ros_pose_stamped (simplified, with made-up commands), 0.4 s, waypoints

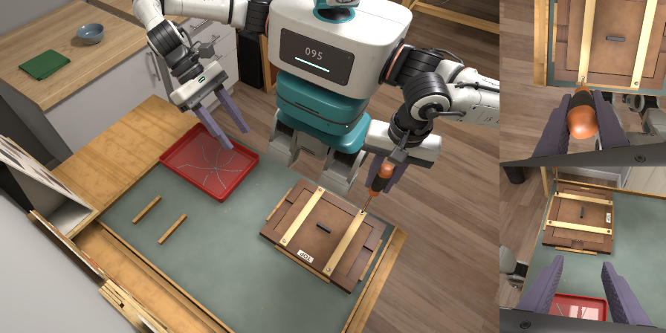R 419 -44 227, 0 67 -74, 100 0 0, 54. L 315 283 181, 0 0 -100, 24 -97 0, 29. Base. Camera 800 295 798, -46 -37 -81, -59 80 -2
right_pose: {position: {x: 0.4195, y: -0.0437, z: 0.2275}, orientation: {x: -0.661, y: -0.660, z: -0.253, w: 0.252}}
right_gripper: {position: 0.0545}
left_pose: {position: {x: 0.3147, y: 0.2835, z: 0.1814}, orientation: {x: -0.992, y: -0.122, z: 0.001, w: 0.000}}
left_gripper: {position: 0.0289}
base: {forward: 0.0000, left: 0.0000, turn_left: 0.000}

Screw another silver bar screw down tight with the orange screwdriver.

right_pose: {position: {x: 0.4197, y: -0.0436, z: 0.2272}, orientation: {x: -0.661, y: -0.660, z: -0.253, w: 0.252}}
left_pose: {position: {x: 0.3149, y: 0.2842, z: 0.1784}, orientation: {x: -0.994, y: 0.112, z: 0.001, w: -0.002}}
left_gripper: {position: 0.0000}
base: {forward: 0.0000, left: 0.0001, turn_left: 0.000}
